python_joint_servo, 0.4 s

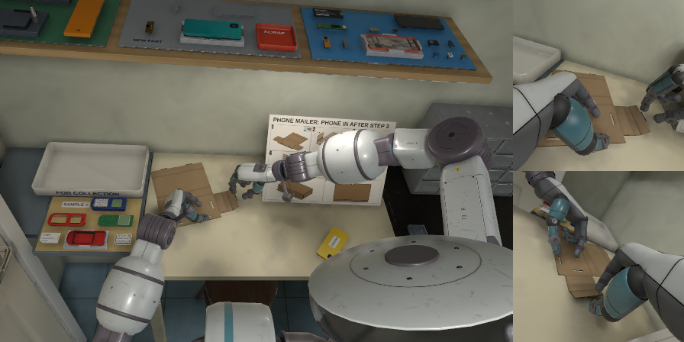R joints 123 15 -135 89 48 6 52, 731 151 42, 9 24 -97, 31 92 26, 8, tips 21 38 154, 23 78 155, 9 54 93. L joints 19 35 0 118 38 -56 59, 660 278 30, 29 -64 -71, -90 -44 2, 20, tips 21 -30 153, 23 -86 155, 9 -54 92. Torso joints 489. Base. Camera -101 236 1122, 65 -10 -75, -2 -99 11
right.servo_j([2.146, 0.255, -2.360, 1.562, 0.843, 0.105, 0.912])
right.gripper.move(0.008)
right.move_thumb(0.021, 0.038, 0.154)
right.move_index(0.023, 0.078, 0.155)
right.move_middle(0.009, 0.054, 0.093)
left.servo_j([0.332, 0.610, -0.007, 2.067, 0.659, -0.975, 1.030])
left.gripper.move(0.020)
left.move_thumb(0.021, -0.030, 0.153)
left.move_index(0.023, -0.086, 0.155)
left.move_middle(0.009, -0.054, 0.092)
torso.move(0.489)
base.move(0.000, 0.000, 0.000)

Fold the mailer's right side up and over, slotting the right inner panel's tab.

right.servo_j([2.182, 0.206, -2.412, 1.553, 0.861, 0.108, 0.952])
right.move_thumb(0.022, 0.038, 0.153)
right.move_middle(0.008, 0.054, 0.093)
left.servo_j([0.323, 0.600, -0.015, 2.043, 0.653, -0.947, 1.017])
